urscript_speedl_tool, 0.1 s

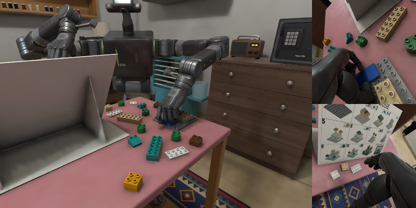R -342 126 706, 0 100 0, -3 0 -100, 96, tips 15 -12 123, 21 106 124, 4 106 125, -13 107 122, -28 104 102. L 46 310 602, 0 100 0, 71 -1 71, 16, tips 17 -25 107, 17 -67 108, 6 -45 63, -10 -42 56, -22 -42 51. Base. Camera 317, 0 36 93, 100 0 0

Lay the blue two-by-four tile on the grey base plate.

speedl(in_tool([0.000, 0.000, 0.000, 0.00, 0.00, 0.00]), a=5) # right
rq_move(0) # right
set_thumb([0.000, 0.000, 0.000]) # right
set_index([0.000, 0.000, 0.000]) # right
set_middle([0.000, 0.000, 0.000]) # right
set_ring([0.000, 0.000, 0.000]) # right
set_little([0.000, 0.000, 0.000]) # right
speedl(in_tool([0.000, 0.000, 0.000, 0.00, 0.00, 0.00]), a=5) # left
rq_move(208) # left
set_thumb([-0.002, 0.010, 0.001]) # left
set_index([0.000, 0.000, 0.000]) # left
set_middle([0.000, 0.000, 0.000]) # left
set_ring([0.000, 0.000, 0.000]) # left
set_little([0.000, 0.000, 0.000]) # left
set_base([0.000, 0.000, 0.00])
